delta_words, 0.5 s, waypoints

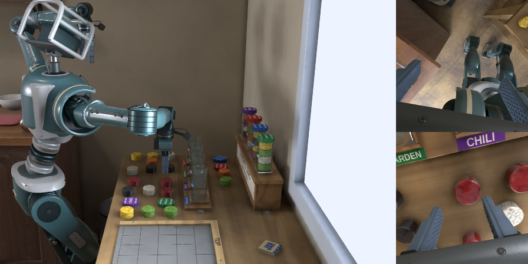R -111 688 1686, -1 100 1, 7 1 -100, 57. L -487 347 2110, 0 100 0, 52 0 -85, 110. Base. Camera 761, 1 31 95, 100 -2 0

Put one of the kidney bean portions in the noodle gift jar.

R right 6 down 42 near 10 cw 1 L right 0
